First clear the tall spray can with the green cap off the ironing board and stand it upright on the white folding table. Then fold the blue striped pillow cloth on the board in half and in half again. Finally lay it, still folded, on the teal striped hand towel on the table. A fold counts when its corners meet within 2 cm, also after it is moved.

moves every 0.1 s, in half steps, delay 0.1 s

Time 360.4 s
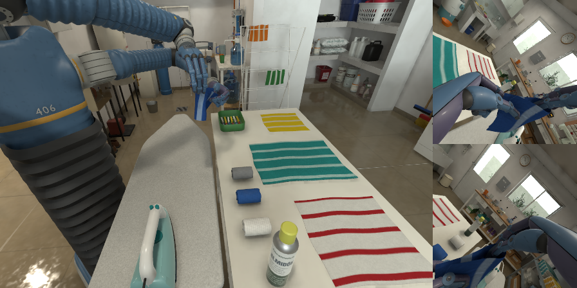C534 R479559411512591461526459413001t518532644i523549642m506548641r490580637e393491356 L487574427465498406410471534004t516479645i516457643m506463574r491467561e424566591

Lt499494500i501508497
Rt496499500i500503501m500504502r500490501 Lt499493500r500499500
R497492497t495495500i500507500m500509501r500476500 Lt499491500i502510495m501500497
Rt495491500i500512500m500513501r500481500 Li502510495m501500496r499500499
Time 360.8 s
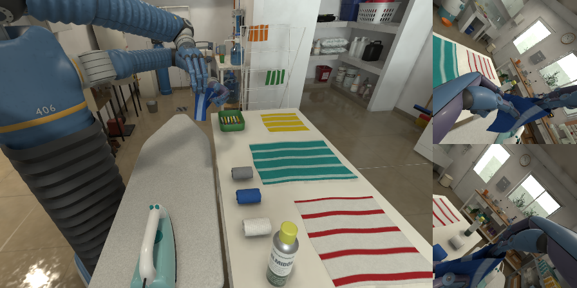C534 R479559411512591461526459413004t517531644i523550642m506550642r490574638e393491356 L487574427465498406410471534004t516479645i515457643m506463572r491465560e424566591

R497490495t497488500i500511500m500512500r500494499
R497490495t498485500i500510500m500510500r500506500 Lm500500496r500499498
R497490495t499485499i500507500m500507500r500508500
R497492497t501493500
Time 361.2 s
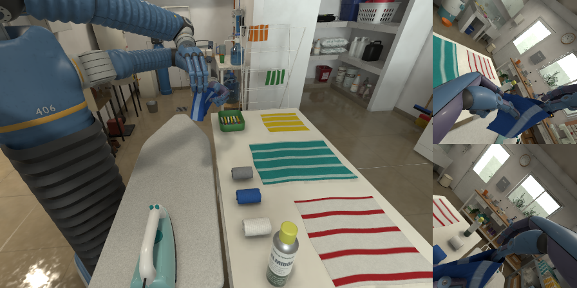C534 R479558410512591461526459413034t513515644i523564642m506565642r490564638e392491355 L487574427465498406410471534004t516479645i515458643m507463571r491465558e424566591

R496478501500496500500t502501500 Lm500500497
R493460504500492500500t502504500 Lm500500497
R487446493500486500500e481472493
R481444477500480500500e470466472
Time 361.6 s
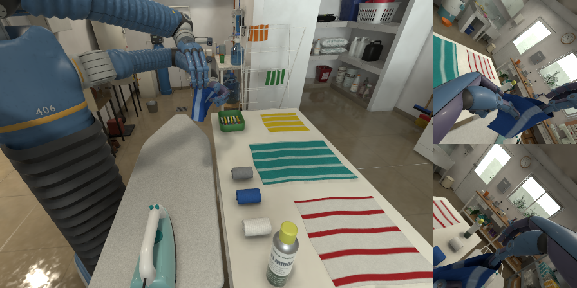C534 R479554410513591461529459413039t515514644i523567642m506568642r490568638e391489355 L487574427465498406410471534004t516479645i515458643m506462570r491464558e424566591

R475462452500472500500e461472441 Lm500500497
R473486436500466500500e457484417
R473504419500462500500
R473510411500462500500e453520381 L497496497502500499500
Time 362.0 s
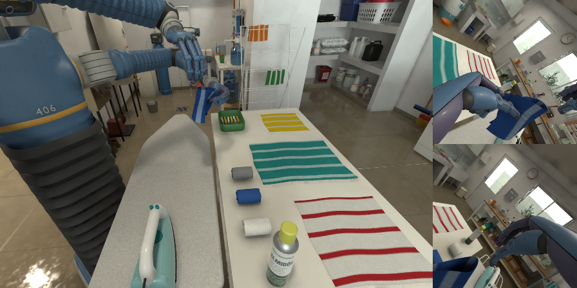C534 R476547402520591464545459421037t515516644i523567642m506568642r490568638e382482341 L487574427465498406410471534004t516479645i515457643m506462569r491464558e424566591

R471512408502462500500e447528375 L493502494506504491500m501501498
R469514408502462500500e441540374 L489512487511510482500e513516491
R469512408500462500500e434546376 L486520480516514475500e522514487
R469514408500462500500e424546382 L487524478519516474500m500501497e527504484
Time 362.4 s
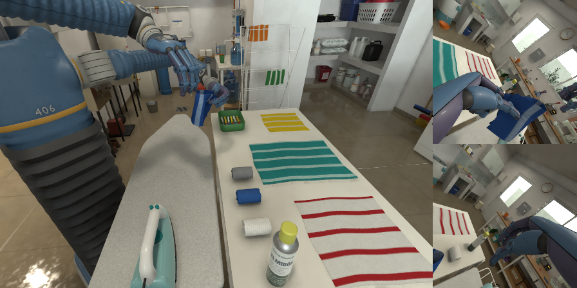C534 R471551381530591472568459439037t515516644i523567642m506568642r490568638e365489306 L486577425461507408410476536004t516479645i515458643m507462568r491464558e427567589

R470516412500462500500e417540393 L485524478519516472500
R470520422500462500500e419542404 L483524477517518471500
R471522441502462500500e429544420 L481524477517518471500
R477522461501464502500 L483524475519516472500
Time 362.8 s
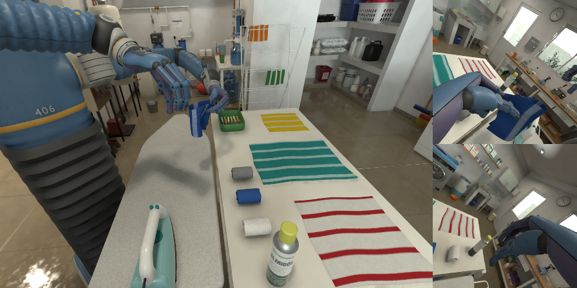C534 R466554365536591480581459457037t515516644i523567642m506568642r490568638e351495289 L483583421454525415411487544004t516479645i515458643m507462568r491464558e431565586

R480524474501464504500 L483526477519516472500
R482526481500462506500 L483524477519516472500
R481526485499462506500 L483524475519516472500
R481528487499462506500e463530468 L482524473517518471500
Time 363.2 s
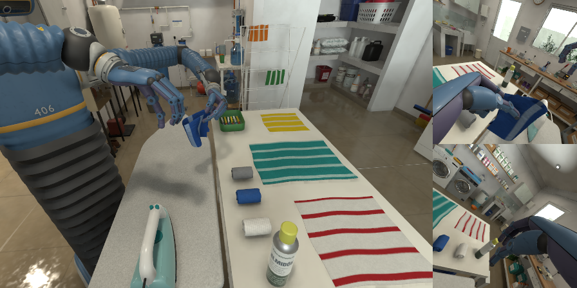C534 R462561359537593491591462484037t515516644i523567642m506568642r490568638e336505275 L480591416452549427416500555004t516479645i515458643m507462568r491464558e440561581

R480528489500462506500e464524472 L480524474517518471500
R480530489501462504500e465524475 L482526475520516470500
R480530489501462504500 L480526474519516472500
R482530489500464506500 L480526474517516471500
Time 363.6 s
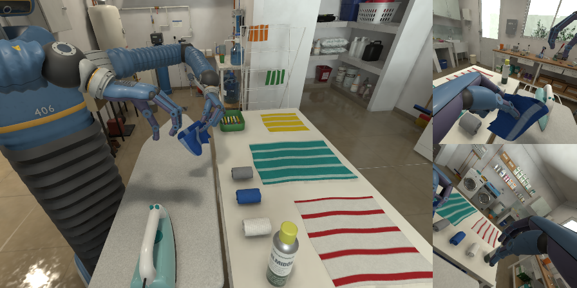C534 R459567357534594499594466507037t515516644i523567642m506568642r490568638e330509270 L477598412455565439423507564004t516479645i515458643m507462568r491464558e446558576

R482530491500464506500 L480526474517516471500
R481530493500462506500 L480526474519516472500
R482530491499462506500 L479526476519516472500
R482528489499462506500 L479526476519518472500
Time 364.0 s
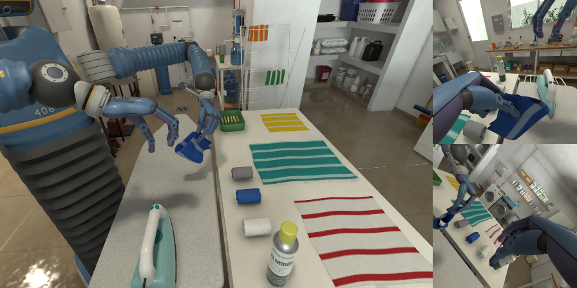C534 R455575356528595509589470536037t515516644i523567642m506568642r490568638e323510267 L474606407465583456435512575004t517479645i515458643m507463568r491464558e455554567

R482530489500462506500 L478528474519518472500
R484530490500462506500 L478528474517516471500
R484530492499464506500 L478528474517516471500
R484526492499466504500 L480528474519516472500e540478446
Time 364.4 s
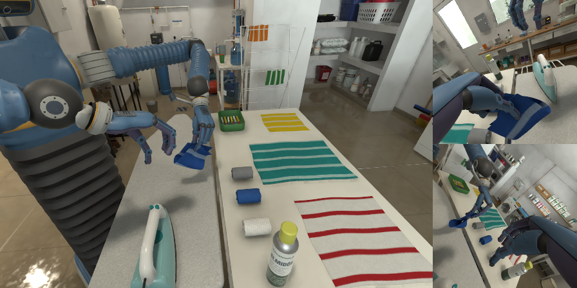C534 R452582354521597515577474559037t515516644i523567642m506568642r490568638e323521263 L471613403478593471448514584004t517479645i515458643m507463568r491464558e463551558

R486516497500478502500 L478528474520516470500e543476443
L477528476517516471500e540478440
R495496503500498500500 L478526480516516475500e536484439
L482522483514512479500
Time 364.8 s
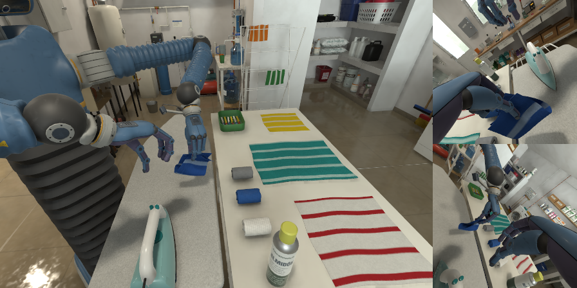C534 R450585353518597517569476568037t515516644i523567642m506568642r490568638e323528262 L468619398494599485459511591004t517479645i515458643m507463568r491464558e470547549

L486512488510508486500
hold
hold
hold
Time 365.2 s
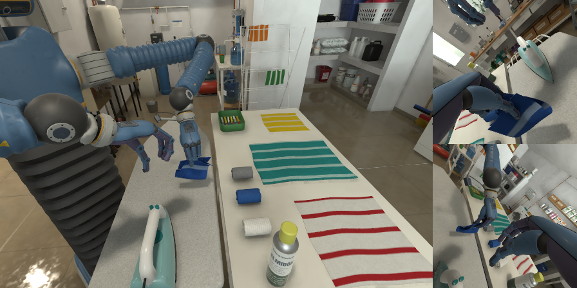C534 R450586353517597517569476568037t515516644i523567642m506568642r490568638e323529262 L467623396503600492466508594004t517479645i515458643m507463567r491464558e474546542

hold
hold
L498498500
hold
L498498500
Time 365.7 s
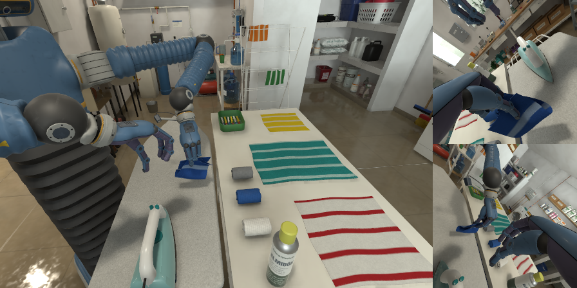C534 R450586353517597517569476568037t515516644i523567642m506568642r490568638e323529261 L467623396503600492466508594004t517479645i515458643m507463567r491464558e474546542

hold
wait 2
L494514509493500496500
L489532518483500494500
L484546529477500492500
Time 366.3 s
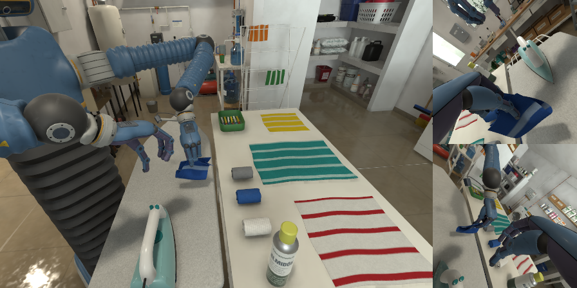C534 R450586353517597517569476568037t515516644i523567642m506568642r490568638e323529262 L467624397504599490466510594004t517479645i515458643m507463567r491464558e473547543

L481550536473500491500
L475552541475500492500
L474548545477500492500
L474544547479500493500
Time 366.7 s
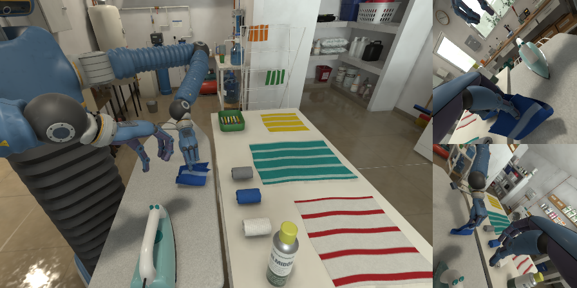C534 R450586353517597517569476568037t515516644i523567642m506568642r490568638e323529261 L463636404511595472467530590004t517479645i515458643m507463567r491464558e463558559

L474542547481500493500
L474540547483500494500
L473540549483500494500
L473538551485500494500
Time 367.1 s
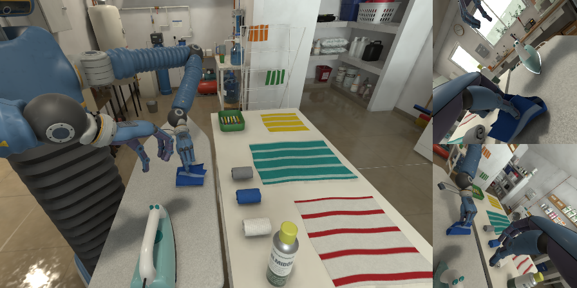C534 R450586353517597517569476568037t515516644i523567642m506568642r490568638e323529261 L458646414515590459469544584004t517479645i515457643m507463567r491464558e454561569

L473534549487502495500
L475526543489502495500
L477520535493500496500
L483512529494500499500
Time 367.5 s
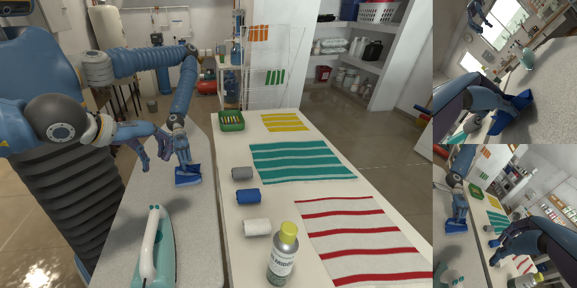C534 R450586353517597517569476568037t515516644i523567642m506568642r490568638e323529261 L453652423518585451471552580005t517479645i515455644m507463567r491464558e448560575

L487508519
L493504511498500500500
hold
hold
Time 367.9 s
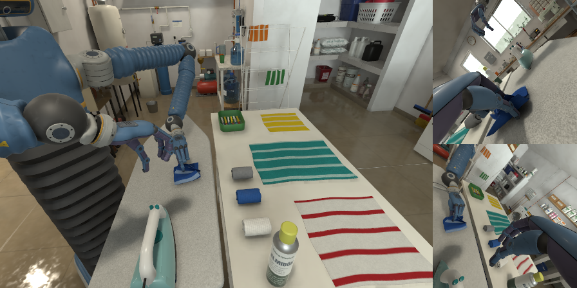C534 R450586353517597517569476568037t515516644i523567642m506568642r490568638e323529261 L451654426519584449471555579005t517479645i515455644m507463567r491464558e446559576

hold
L505482503510504502500
L513466507517508504500
L515458508517508504500
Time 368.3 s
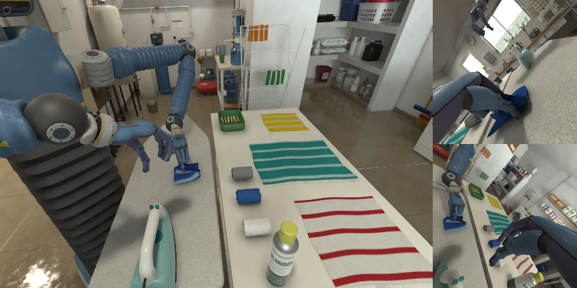C534 R450586353517597517569476568037t515516644i523567642m506568642r490568638e323529261 L452653427517586452472551581004t516479645i515456644m507463567r491464558e443558579

L513458507516508504500
L513462507516508504500
L511464505516508504500
L511464505516506504500
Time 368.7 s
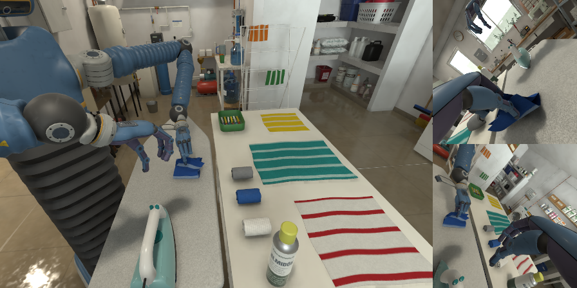C534 R450586353517597517569476568037t515516644i523567642m506568642r490568638e323529261 L455645429511592461476540588003t516478645i515457643m507462567r491464558e440553581

L509464506515506506500
L509466506517508506500
L508466508517508504500
L510460511519508505500
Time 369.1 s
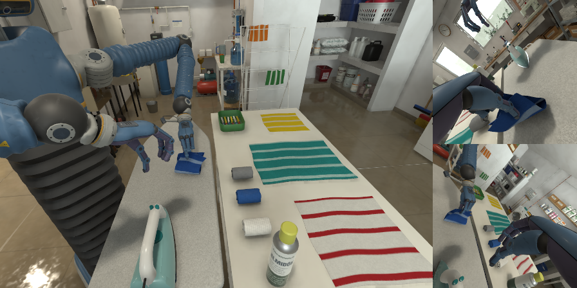C534 R450586353517597517569476568037t515516644i523567642m506568642r490568638e323529261 L457639431506596472479529594003t516478645i515457643m507462567r491464558e441547580

L509454515519510507500
L505450520521510507500
L504446526521510507500
L499448529521510507500
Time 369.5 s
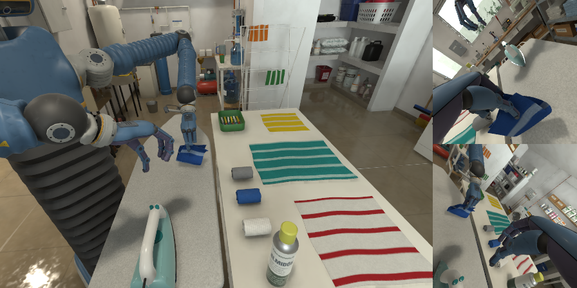C534 R450586353517597517569476568037t515516644i523567642m506568642r490568638e323529261 L459631435501599484484516597003t517478645i515457643m507462567r491464558e440543580

L497454528519510505500
L495464521516508504500
L496472516509506504500
L496484507505502503500
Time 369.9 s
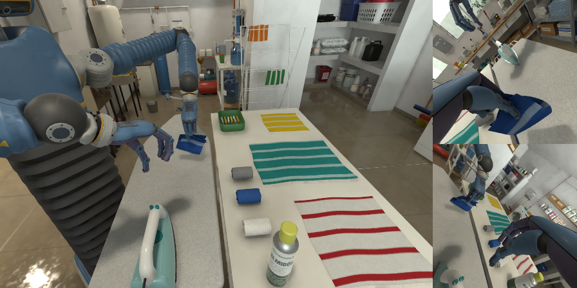C534 R450586353517597517569476568037t515516644i523567642m506568642r490568638e323529261 L459622441496600497490502599003t517478645i515457643m507462567r491464558e438539582

L497492503
hold
hold
hold
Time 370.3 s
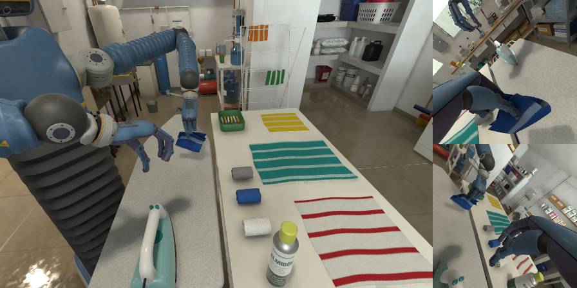C534 R450586353517597517569476568037t515516644i523567642m506568642r490568638e323529261 L459621443495600500491500600003t517478645i515457643m507462567r491464558e437539582

hold
hold
hold
hold
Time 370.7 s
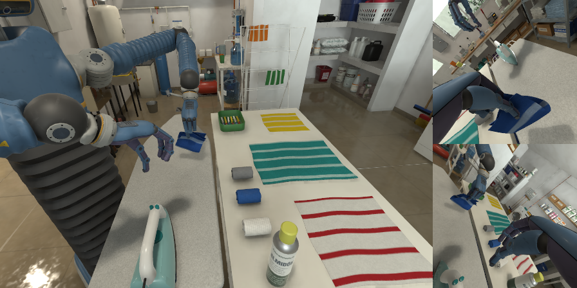C534 R450586353517597517569476568037t515516644i523567642m506568642r490568638e323529261 L459621443495600500491500600003t517478645i515457643m507462567r491464558e437539582

hold
hold
hold
hold
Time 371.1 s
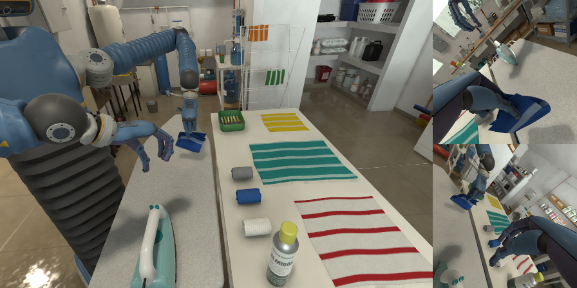C534 R450586353517597517569476568037t515516644i523567642m506568642r490568638e323529261 L459621443495600500491500600003t517478645i515457643m507462567r491464558e437539582

hold
hold
hold
L499514489512500501500
L501532478522500501500
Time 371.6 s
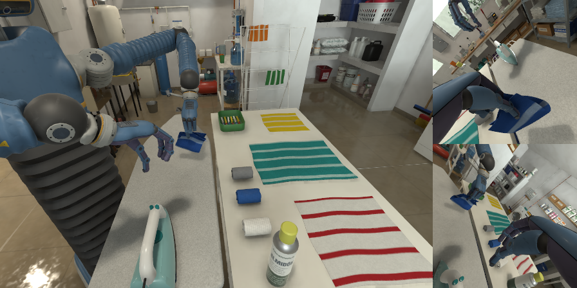C534 R450585353517597517569476568037t515516644i523567642m506568642r490568638e323529261 L459622442494600503491497600003t517478645i515457643m507462567r491464558e439541581

L505546464531500501500
L506550458535500500500
L502548451535500500500
L501540447533500500500
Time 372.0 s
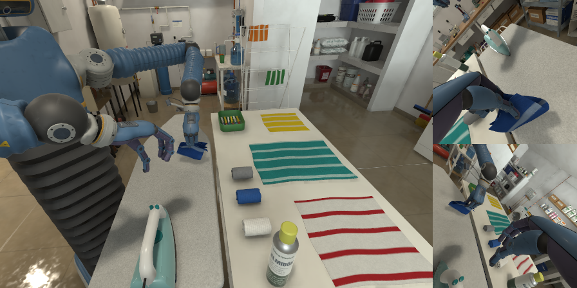C534 R451586353517597517569476568037t515516644i523567642m506568642r490568638e324529261 L461633435492596525491474596004t517478645i515457643m507462567r491464558e457563565

L500534440531500501500e573602390
L499532436529500501500
L499530436525500500500
L499530438523502499500
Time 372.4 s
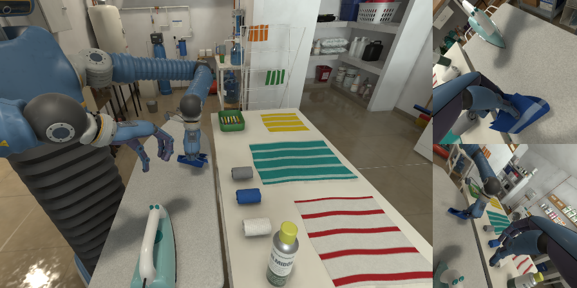C534 R450586353517597517569476568037t515516644i523567642m506568642r490568638e323529261 L461639425491590543492457590004t517478645i515457643m507463567r491464558e468578548

R498496501 L499530438520502501500
L497530439518500500500
L491534444516500500500
L485538451513500499500
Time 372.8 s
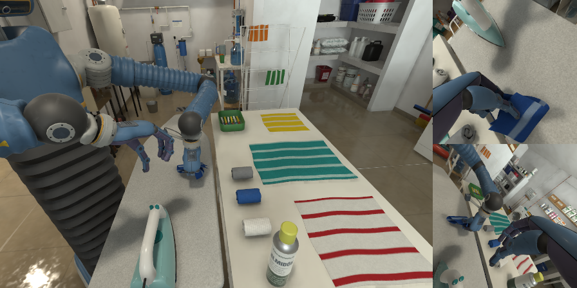C534 R450586353517597517569476568037t515516644i523567642m506568642r490568638e323529262 L461647411490582557493443582004t517478645i515457643m507463567r491464558e477594522

L480536464508500500500
L479530476506500500500
L481524485
L486518490
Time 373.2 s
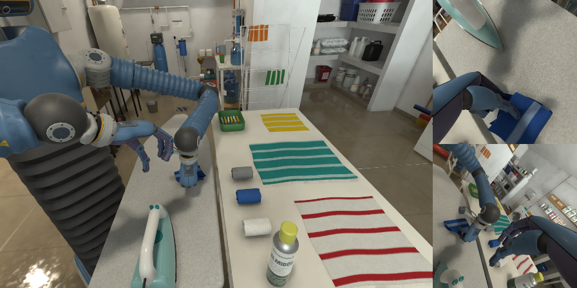C534 R450585353517597517569476568037t515516644i523567642m506568642r490568638e323529262 L458654406489579561493438578004t517478645i515457643m507463567r491464558e478599514

L491508494500500500500
hold
hold
hold
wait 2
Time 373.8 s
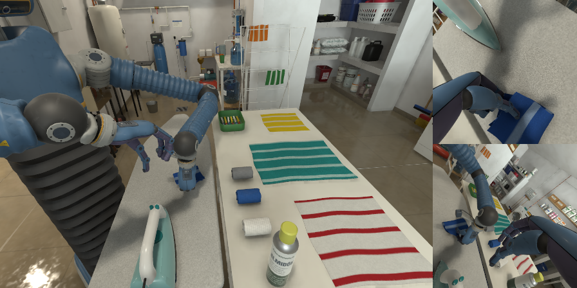C534 R450585353517597517569476568037t515516644i523567642m506568642r490568638e323529262 L457656405489579561493438578004t517478645i515457643m507463567r491464558e478601512

L498496501
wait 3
Lt497505500
hold
Lt497505500
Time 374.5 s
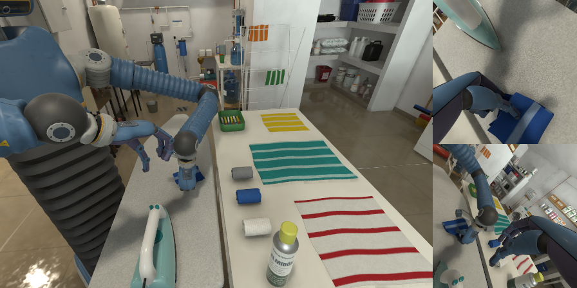C534 R450586353517597517569476568037t515516644i523567642m506568642r490568638e324529262 L457656405489579561493438578004t517480645i515458643m507463567r491464558e478601512

Lt497505499
Lt497505499
Lt497505499
Lt497505500
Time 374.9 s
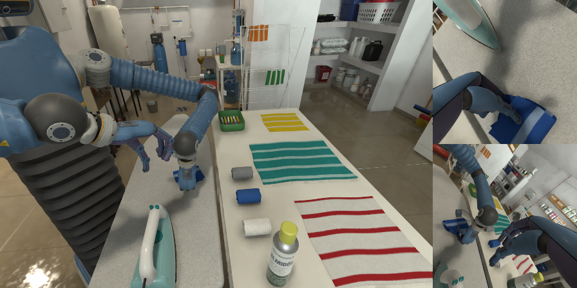C534 R450586353517597517569476568037t515516644i523567642m506568642r490568638e324529262 L457656405489579561493438578010t515489644i516464640m507464566r491464558e478601512

Lt497505499
Lt497505499
Lt498505499
hold
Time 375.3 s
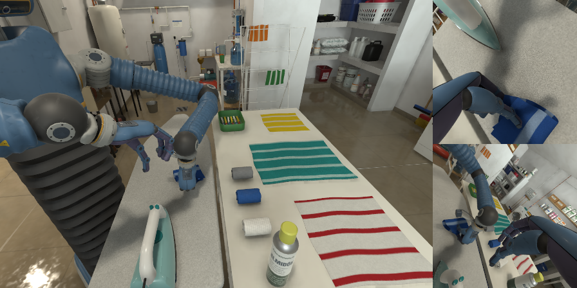C534 R450586353517597517569476568037t515516644i523567642m506568642r490568638e324529262 L457656405489579561493438578014t513494643i517466639m507463566r491464558e478601512

hold
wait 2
Lt504506499
hold
Lt504506499
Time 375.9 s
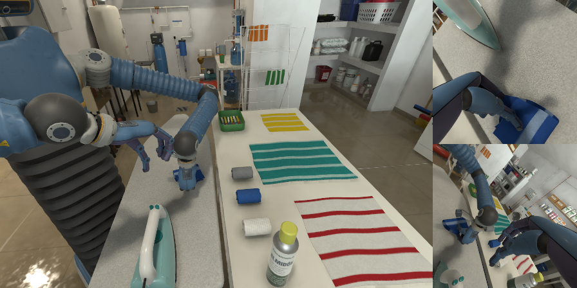C534 R450586353517597517569476568037t515516644i523567642m506568642r490568638e324529262 L457656405489579561493438578020t514500643i517467638m507463565r491464558e478601512

Lt504506499
Lt504505499
Lt504504499
Lt504502500
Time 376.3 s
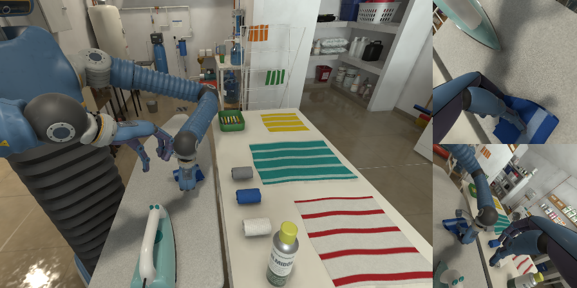C534 R450586353517597517569476568037t515516644i523567642m506568642r490568638e324529262 L457656405489579561493438578026t519506642i517467638m507463565r491464558e478601512

Lt504501500
Lt504501500
Lt504500500
Lt504500500
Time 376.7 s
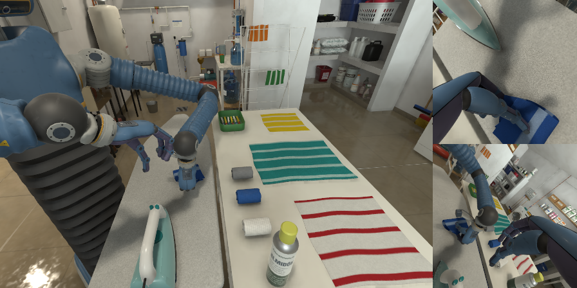C534 R450586353517597517569476568037t515516644i523567642m506568642r490568638e324529262 L457656405489579561493438578027t524508642i517467638m507463565r491464558e478601512

Lt504500500
Lt504500499
Lt504500499
L499500498t504501499
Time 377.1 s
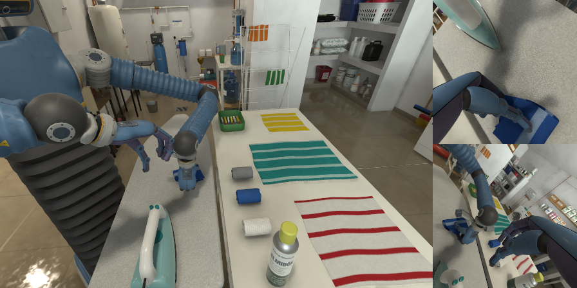C534 R450586353517597517569476568037t515516644i523567642m506568642r490568638e324529262 L457656405489579561493438578028t529508641i517467638m507463565r491464558e478601512

L499504496t504501500
L497506495t504501499
L497504495t504501499
Lt504500499
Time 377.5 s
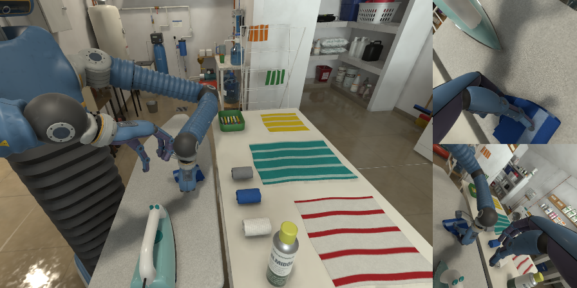C534 R450586353517597517569476568037t515516644i523567642m506568642r490568638e324529262 L457657404489579561493438578028t535508641i517467638m507463565r491464558e478602512

hold
hold
Lt498494502
hold
